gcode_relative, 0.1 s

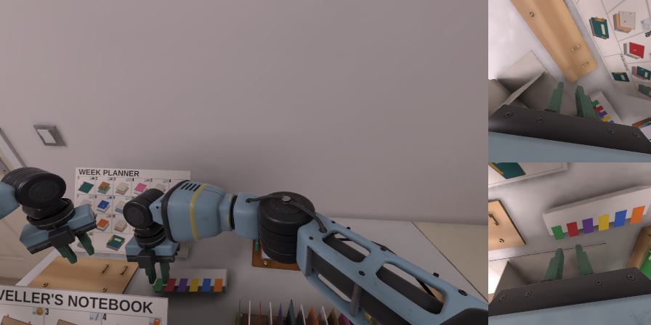R 491 103 102, -20 7 -98, -31 -95 -1, 24. L 567 276 175, 0 0 -100, 37 -93 0, 24. Base. Camera 170 -28 597, 83 -27 -49, -31 -95 0

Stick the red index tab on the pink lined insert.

T1 G91 G1 X-4.7 Y-6.5 Z-15.1
